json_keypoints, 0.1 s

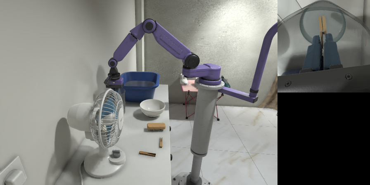R 461 -314 100, 0 0 -100, 71 -71 0, 9. Camera 918 534 557, -54 -73 -41, -80 60 -2
{"arm": {"points": [460.8, -314.4, 219.7, 450.2, -304.1, 99.7, 470.9, -324.8, 99.7]}}

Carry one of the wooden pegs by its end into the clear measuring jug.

{"arm": {"points": [460.0, -313.6, 206.7, 442.7, -296.6, 86.5, 478.2, -332.2, 86.9]}}
